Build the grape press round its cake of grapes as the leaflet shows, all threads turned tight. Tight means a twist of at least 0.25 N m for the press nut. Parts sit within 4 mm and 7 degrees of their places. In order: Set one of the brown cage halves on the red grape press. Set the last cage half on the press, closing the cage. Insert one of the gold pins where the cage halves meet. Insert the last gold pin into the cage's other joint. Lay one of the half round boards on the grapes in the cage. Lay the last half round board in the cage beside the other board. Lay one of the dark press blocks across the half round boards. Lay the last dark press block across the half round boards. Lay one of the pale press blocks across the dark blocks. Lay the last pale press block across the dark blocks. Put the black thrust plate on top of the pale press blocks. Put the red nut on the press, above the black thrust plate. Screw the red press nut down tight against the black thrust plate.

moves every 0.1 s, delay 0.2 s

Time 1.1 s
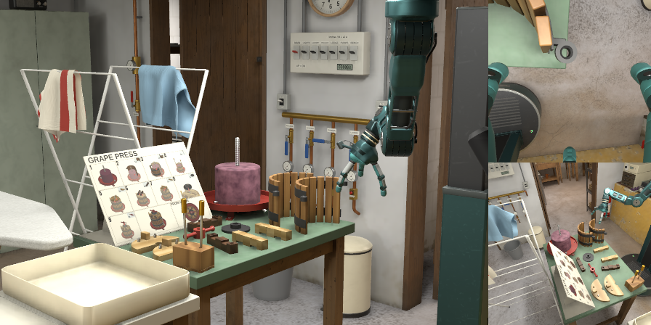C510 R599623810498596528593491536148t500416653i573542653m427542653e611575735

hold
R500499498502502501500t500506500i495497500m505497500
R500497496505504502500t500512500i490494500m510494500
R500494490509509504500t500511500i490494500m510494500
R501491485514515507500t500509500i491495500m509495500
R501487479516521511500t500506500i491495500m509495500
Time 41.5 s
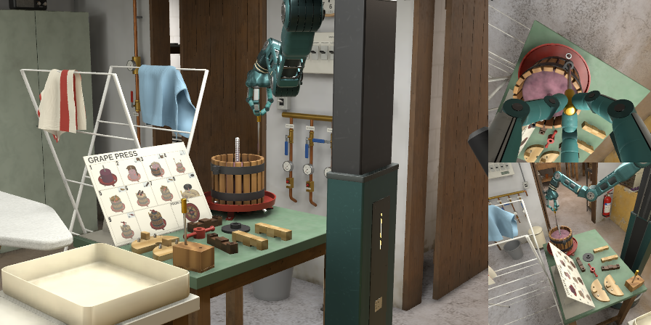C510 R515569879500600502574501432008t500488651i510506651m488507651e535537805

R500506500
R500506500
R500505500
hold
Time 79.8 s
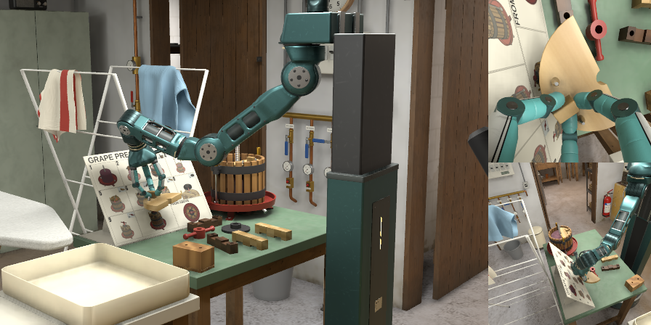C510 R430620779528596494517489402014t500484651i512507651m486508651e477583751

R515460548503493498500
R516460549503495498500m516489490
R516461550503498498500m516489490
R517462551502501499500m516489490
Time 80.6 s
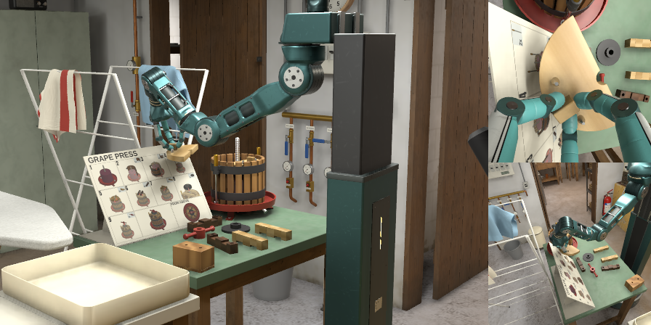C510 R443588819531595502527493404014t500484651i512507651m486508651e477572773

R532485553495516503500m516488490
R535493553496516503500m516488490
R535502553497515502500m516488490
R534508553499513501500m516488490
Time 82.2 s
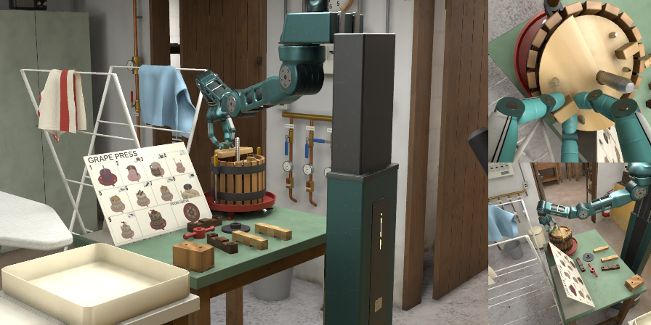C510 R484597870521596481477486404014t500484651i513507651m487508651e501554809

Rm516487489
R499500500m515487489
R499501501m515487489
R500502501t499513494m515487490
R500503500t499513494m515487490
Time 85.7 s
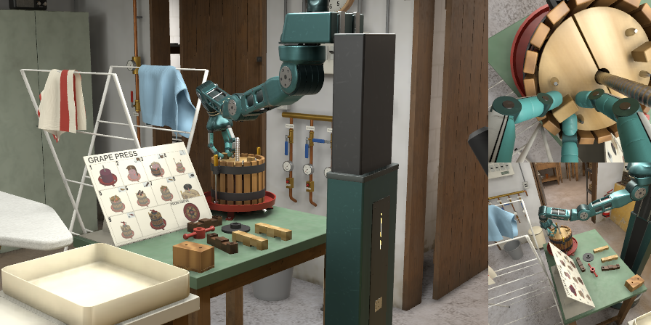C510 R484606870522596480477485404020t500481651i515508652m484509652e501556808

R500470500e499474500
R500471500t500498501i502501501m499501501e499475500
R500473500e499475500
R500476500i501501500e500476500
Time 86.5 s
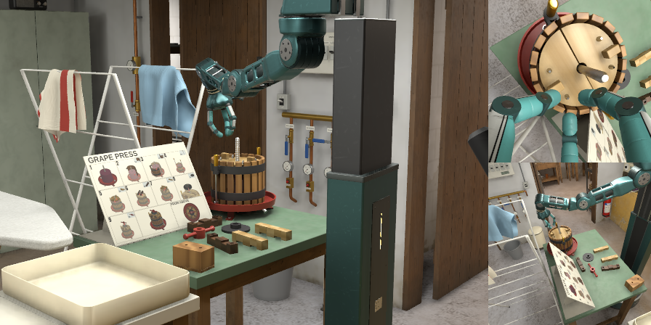C510 R484585870521596480477485404025t500479652i518510652m482510653e501537808

R500478499e500478500
R500478499e500477500
R500476500e500476500
R500477500e500476500
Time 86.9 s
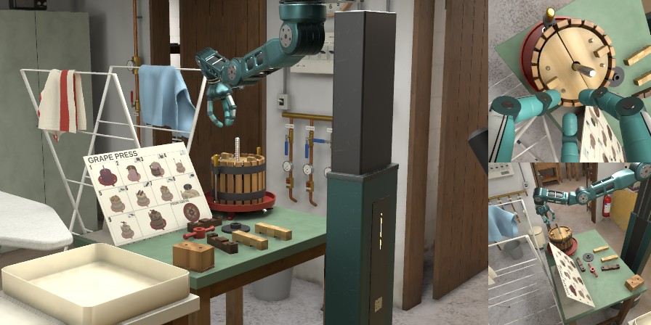C510 R484576870521596480477485404025t500479652i518511652m482510653e501527808

R500477500e500477500
R500480500e500478500
R500484500e500480500
R500491500e500487500
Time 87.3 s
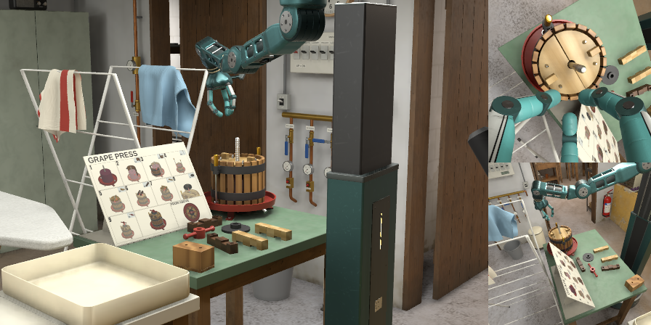C510 R484566870521596480477485404025t500479652i518511652m482510653e501518808

hold
hold
hold
hold
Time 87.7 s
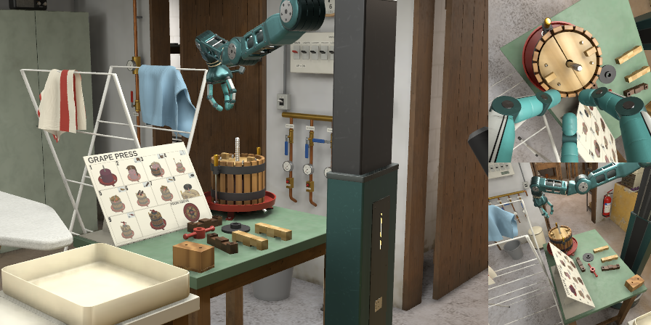C510 R484562870521596480477485404025t500479652i518511652m482510653e501512808

hold
R500500499502500501500t500495500i504502500m496503500
R501501497503499502500t500490500i509505500m491505500
R501504494507498504500t500489500i510506500m490506500
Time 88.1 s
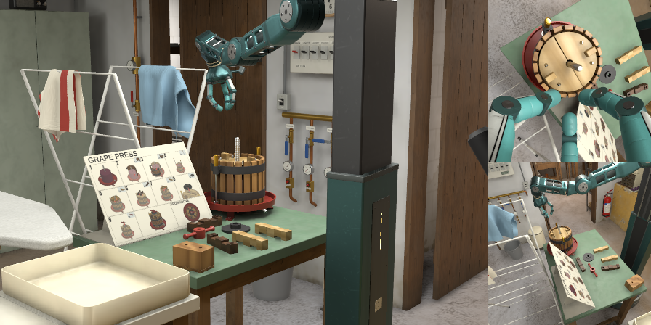C510 R484562870521596481477486404026t500479652i518511652m482510653e501512808

R502506491510497507500
R503509486514496510500
R505511483517495511500
R505514480521494513500
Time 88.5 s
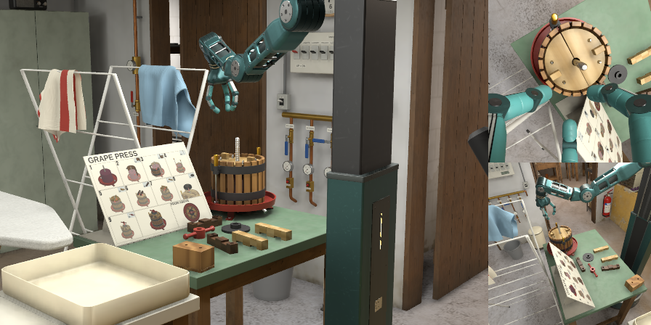C510 R484564868514599492481495402048t500467652i528516652m472516653e504525803

R505517477523493514500
R506523471525491514500
R506527467526489513500
R505532462524487511500
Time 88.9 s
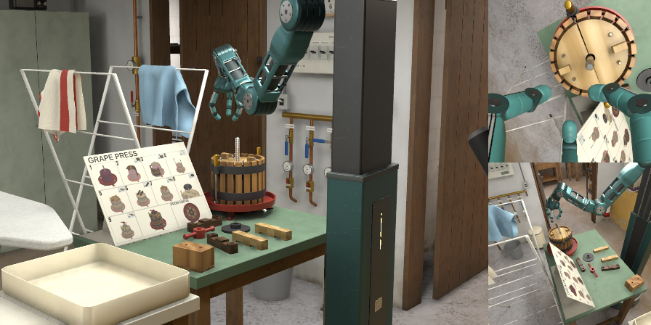C510 R486570861496597522488522403050t500467652i529517652m471517653e514550785

R504534460521486508500
R502538457516486504500
R501540456512485501500
R498543457508484497500
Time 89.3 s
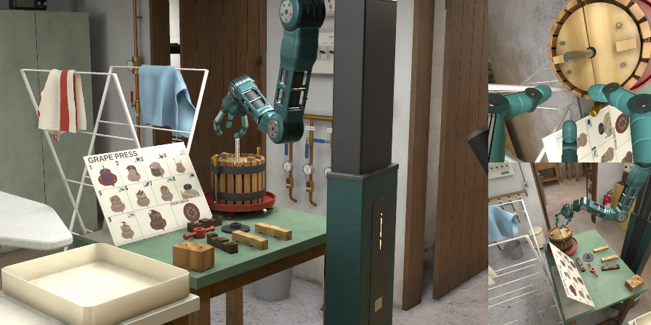C510 R488583846477584549500550414050t500467652i529517652m471517653e532568755

R495546457505484495500
R490547460503483493500
R486548461501482491500
R482546464498483488500
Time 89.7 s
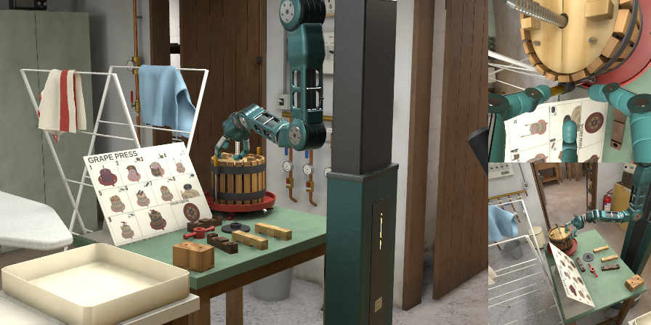C510 R486601828469580552521559422050t500467652i529517652m471517653e546569733

R479545465495483485500
R477541468491484481500
R477538470487486477500
R477535474484488475500
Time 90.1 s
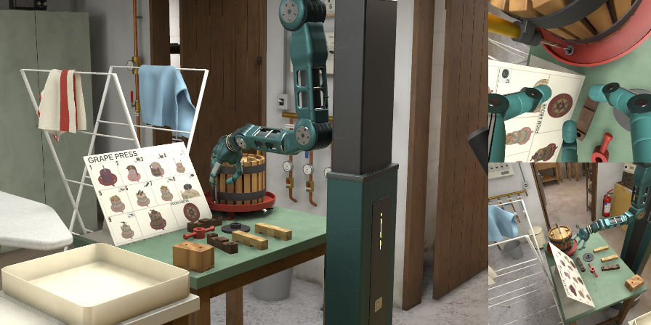C510 R479620813473587542550549429050t500467652i529517652m471517653e550569730

R479533478483489475500
R484529485485492480500
R491525491489495486500
R497519496494498493500
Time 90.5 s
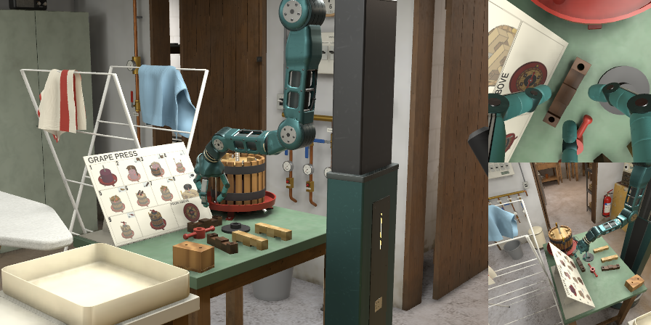C510 R471634802501598520572513432050t500467652i529517652m471517653e539570741

R499512498
R500506500
hold
hold
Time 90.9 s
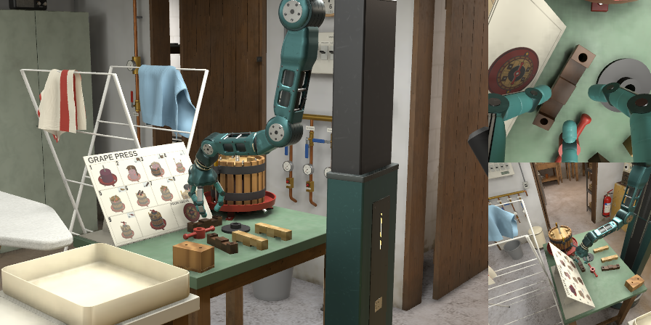C510 R470641800510599512575501434050t500467652i529517652m471517653e531569746

hold
R500505500499501500500
R500512501498502501500
R500520501
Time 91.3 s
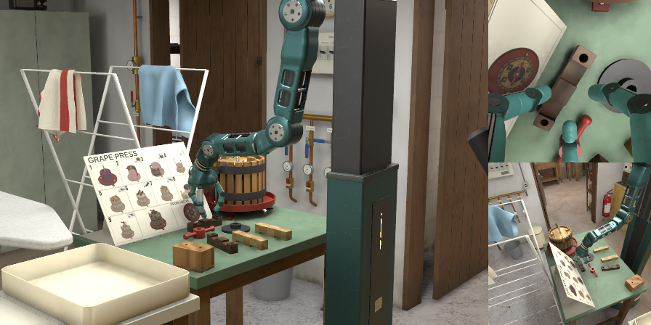C510 R470642801509599512575501434050t500467652i529517652m471517653e531569746

R500524501498501501500t500502500i498499500m503498500
R500521501t500504500i496498500m505497500
R500514500t500504500i496498500
R500507500t500504500i496498500m505497500
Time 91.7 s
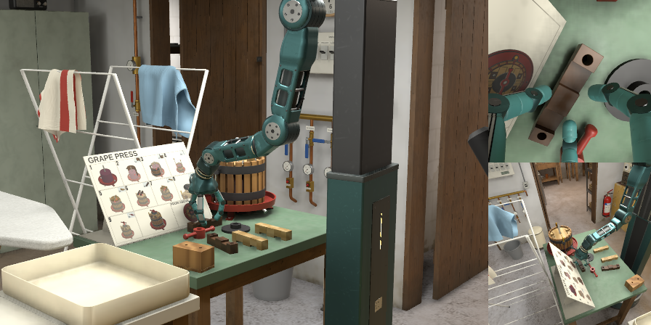C510 R470650801509599509573500432048t500468652i528516652m473516653e528568748

Rt500504500i496498500
Rt500501500i499500500m501499500
Rt500503499i496498499m505497498
R500500500t500507497i492495496m509495495
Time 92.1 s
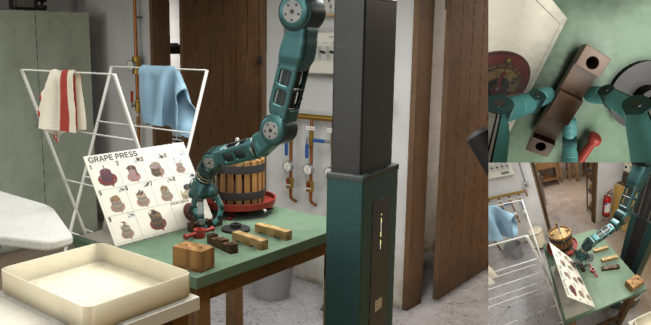C510 R470653801508599509573500432039t500471653i524514653m477513653e527568749

Rt500509497i490494496m511494495
R499499500t500509497
R500496500t500510497
R500491500i495496498m506496498
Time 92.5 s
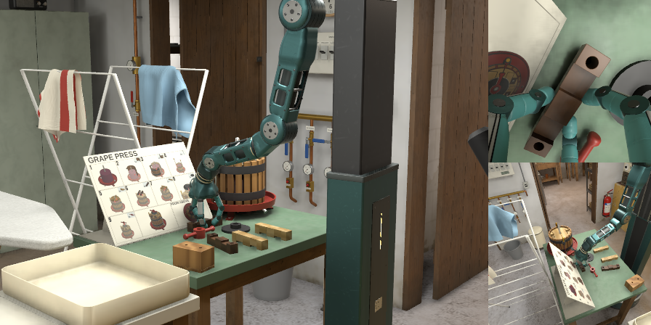C510 R470653801508599509573500432033t500471652i520512651m481511651e527568749

R501480501500501500500i496496498m505496498
R500469503500502500500
R503457509501505500500i496496498m505495498
R505449515501508500500i496496498m505495498
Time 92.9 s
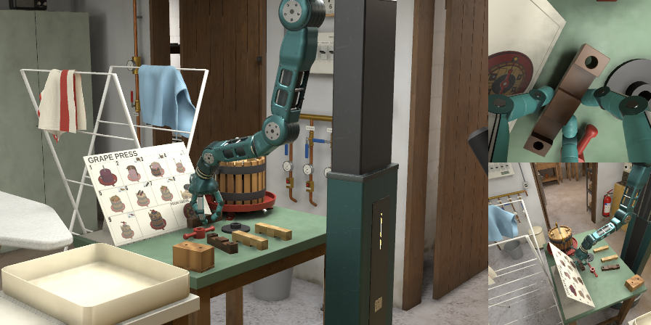C510 R470647801508599509573500432032t500471653i519511651m481511651e528568748

R506443520502511500500i497495498m504495498
R507443522501512500500i497495498m504495498
R508443523501513499500i497495498m504494498
R509443525501514499500i497495498m504494498
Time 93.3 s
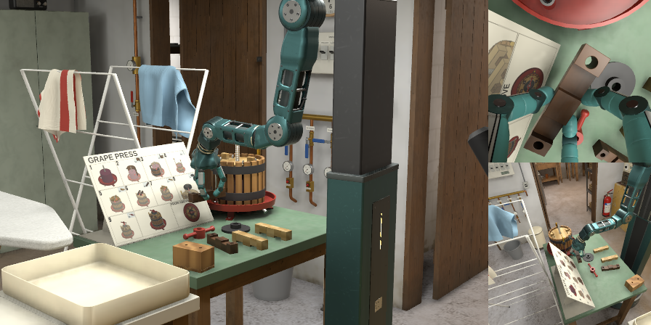C510 R472626807509599510564502423032t500471653i519511651m481511651e531568747

R510444526501516499500t500511496i497494498m504494498
R512446529501518500500i498494499m503493498
R514451533501520500500i498494499m503493498
R516458537500522500500i498494498m503493498
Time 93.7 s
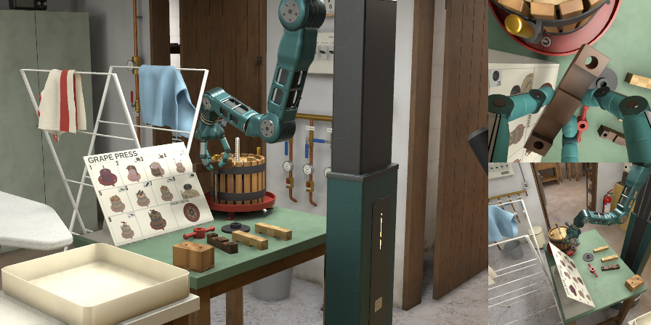C510 R476603817511599509547503412032t500471653i519511651m481511651e526567753

R517465540500525500500i498494498m503493498
R518472542500528500500i498494498m503493498
R519476542500529499500i498494499m503493498
R520478542500530499500i499494499m502493498
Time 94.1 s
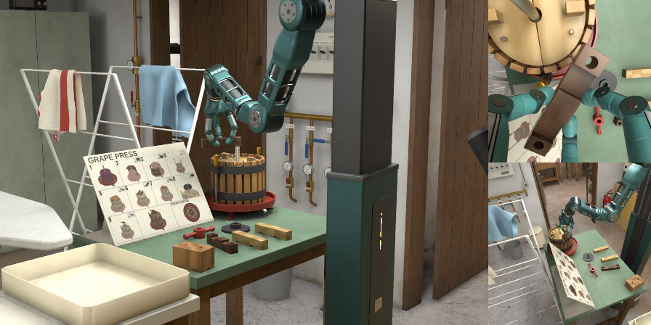C510 R483587833513599505516503401032t500471653i520511651m481511651e518561766

R520481544500530499500i499494499m502493498
R522485546501529500500i499493498m502493498
R524491547501528500500i499493498m502493498
R526498546501526500500i499493498m502493498
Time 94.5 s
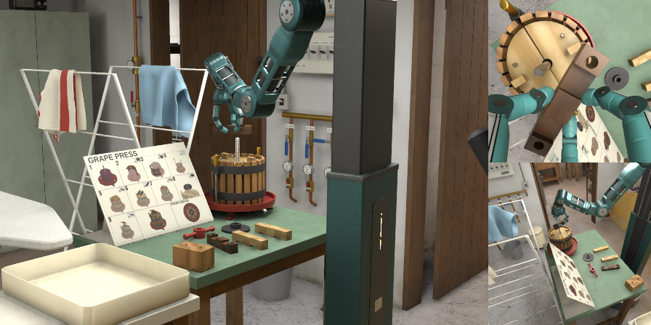C510 R491579850514599499474503404032t500471653i520511651m481511651e512551782

R522512538501524500500i499493499m502493498
R515527526501520500500i499493499m502493498
R505540507501514500500i499493499m502493498
R497545492501509500500i499493498m502493498
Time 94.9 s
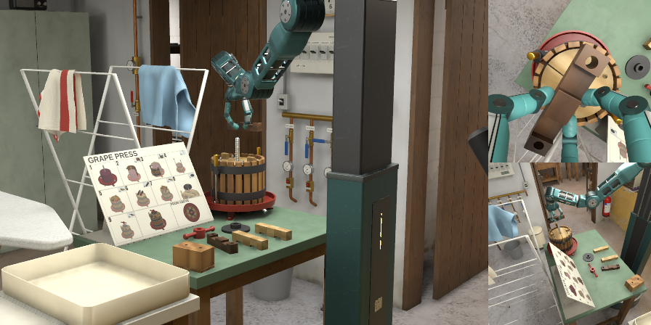C510 R500581867513599494441503419032t500471653i520511651m481511651e512538797

R492540486502504500500i499493498m502493498
R492529489i499493498m502493498
R495517494i499493498m502493498
R499510498i499493499m502493498
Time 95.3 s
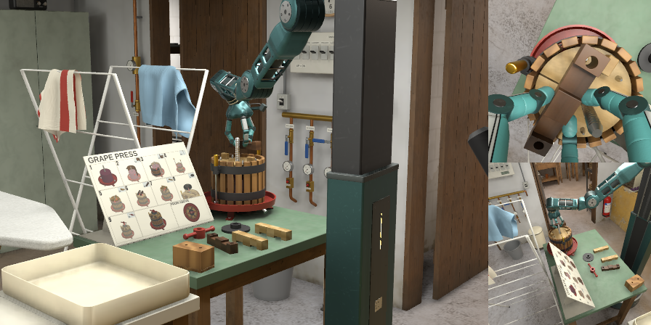C510 R499597865512599495432504427032t500471653i520511651m481511651e511538798

R500504500i499493499m502493498
Ri499493499m502493498
Ri499493498m502493498
Ri499493498m502493498
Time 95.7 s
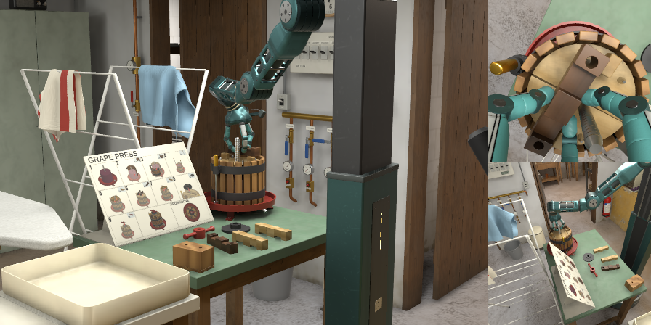C510 R499601864512599495432504427032t500471653i520511651m481511651e511539796

Ri499493498m502493498
Ri499493498m502493498
R501501500i499493499m502493498
R501502500500499501500i499493499m502493498
R501503500i499493499m502493498
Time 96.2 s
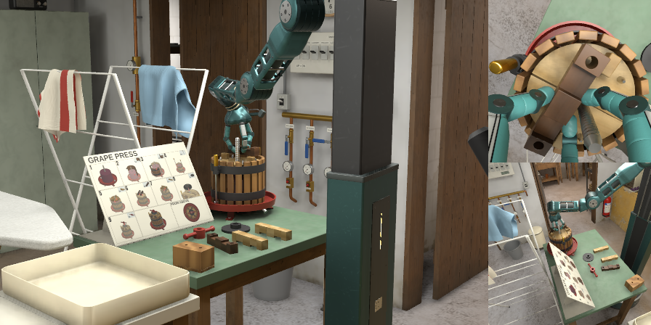C510 R499601864512599495432504426032t500471653i520511651m481511651e511539796

R501504500i499493498m502493498
R500505500i499493498m502493498
R500506500i499493498m502493498
R499506500i499493499m502493498
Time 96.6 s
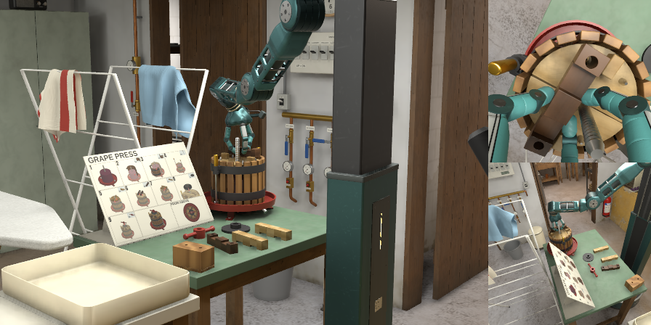C510 R499602864511599495433504426032t500471653i520511651m481511651e512540796

R500506500i499493499m502493498
R500505500i499493499m502493498
R500505500i499493498m502493498
R499504501t500506498i499497499m501496499
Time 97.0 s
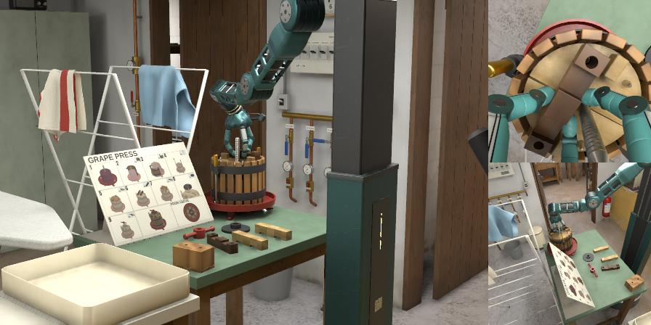C510 R499604864511599495433504426032t500471653i520511651m481511651e511539796

Rt500501500i500500499m501500500
Rt500499500i501501500m499501500
Rt500499500i502501500m498501500
Rt500498500m498501500
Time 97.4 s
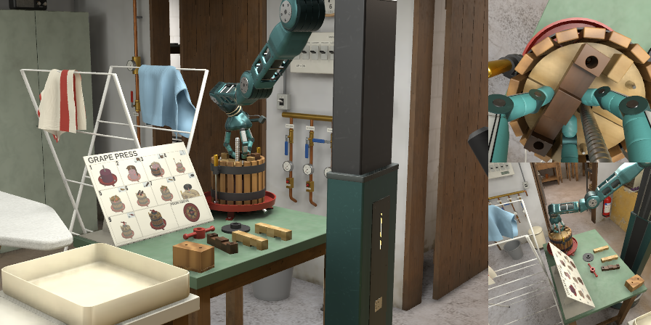C510 R499606865511599495433504426033t500470653i520512651m481511651e511538797

Rt500498499i503502500m497502500
Rt500497499m497502500
Rt500499500
Rt500501500i503502501m496502500
Ri503502501m496502501
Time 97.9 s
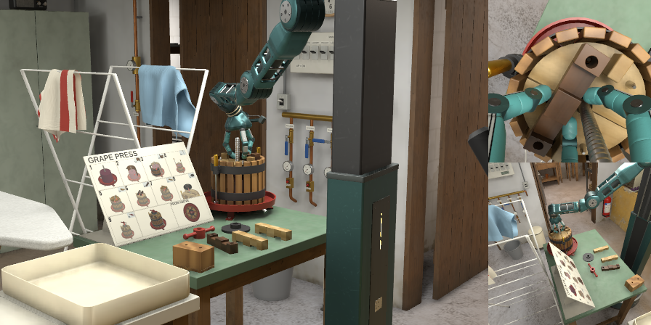C510 R499606865511599495433504426041t500466652i523514651m477513652e511538797

Ri503502501
hold
Rm498501500
Rm498501500
Rm497502500
hold
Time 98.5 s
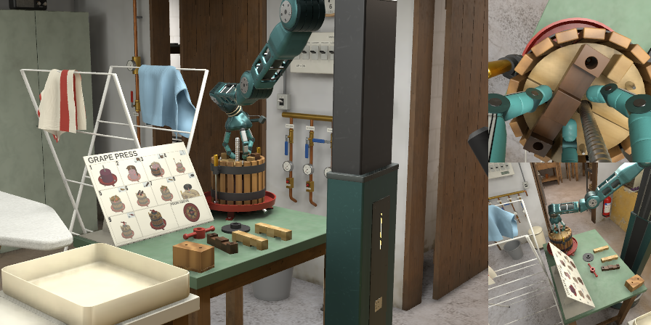C510 R499606865511599495433504426046t500468652i527516652m474515652e511538797

R500498500m498501501
R500494500t500499500i502501500m497502501
R500489500
R499484499501500500500m499500500
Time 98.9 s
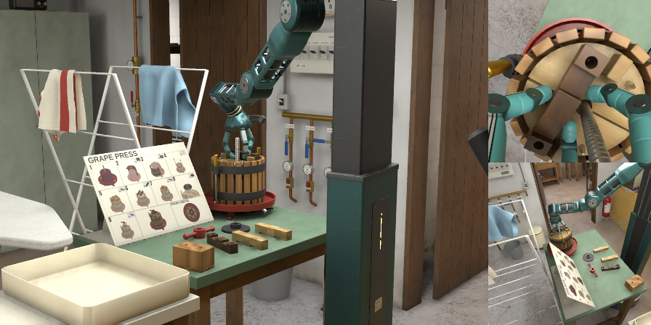C510 R499606865511599495433504426047t500468652i527516652m472516653e511538797

R497483496502500501500
R494485491504500502500
R493489486506500504500
R495491483509500505500
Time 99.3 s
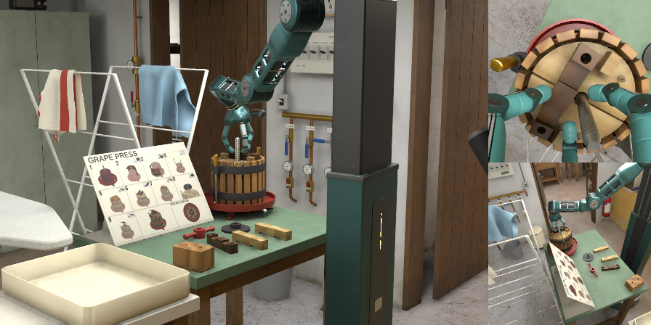C510 R498599864510599497433505426050t500467652i529517652m470517653e512541795

R500493478511500506500
R503494473513500508500
R503494466516500510500
R502494460519500512500
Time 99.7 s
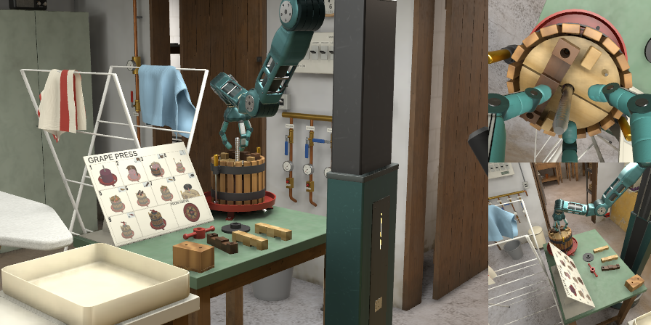C510 R496596857503599511433510427050t500467652i529517652m470517653e515551784

R498495453521499514500
R496495448520499515500
R497495443516499515500
R499496440510500514500
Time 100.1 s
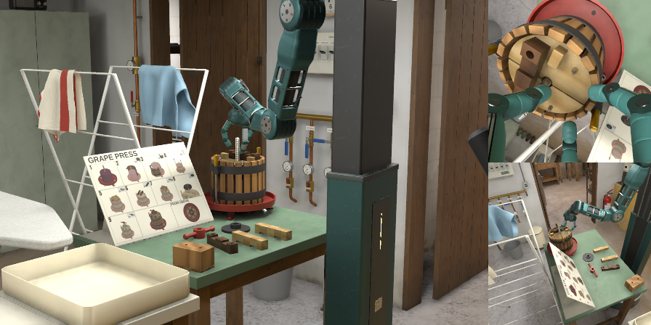C510 R496594840486592537431517430050t500467652i529517652m470517653e527565760

R500497438504500512500
R499497438499500510500
R496497438494499508500
R493497439490498507500
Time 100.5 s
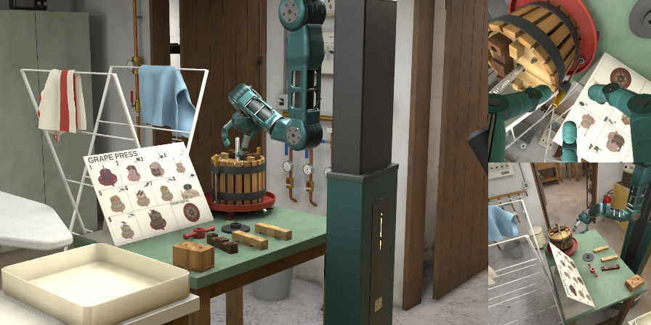C510 R495591816470582548428513432050t500467652i529517652m470517653e544570737

R489497439487497507500
R486499441483496507500
R484506445480495506500
R483517450479494504500
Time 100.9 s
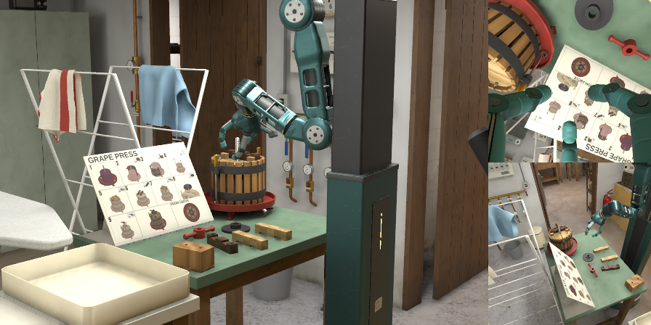C510 R492590791460584536429497430050t500467652i529517652m470517653e556568731

R484532455481496501500
R486544459483498498500
R491552462485501495500
R494554464486503493500
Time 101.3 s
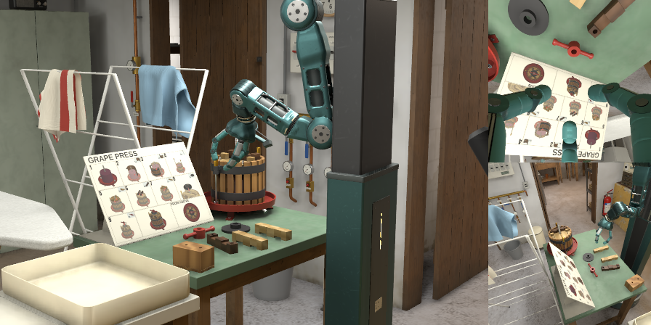C510 R486599770455589511433475430050t500467652i529517652m470517653e559568733

R496554467487504491500
R497553469488504489500
R497549472489504485500
R496544476490504484500
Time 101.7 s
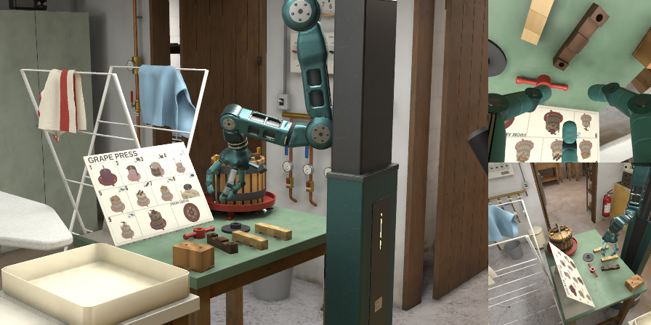C510 R484621755465594496427470438050t500467652i529517652m470517653e557568736

R496535483493503486500
R498527490496502490500
R499517496498501494500
R500510499
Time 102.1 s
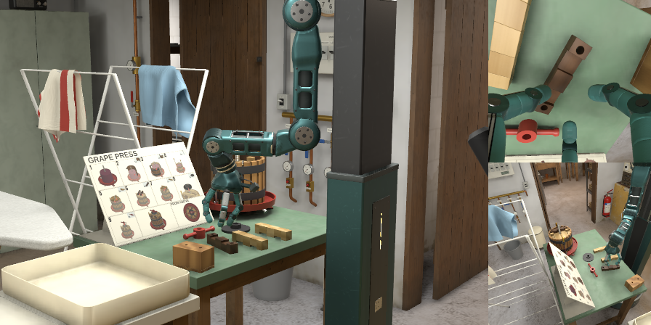C510 R483638746484598486419479445050t500467652i529517652m470517653e545570738

hold
hold
R500500500
hold
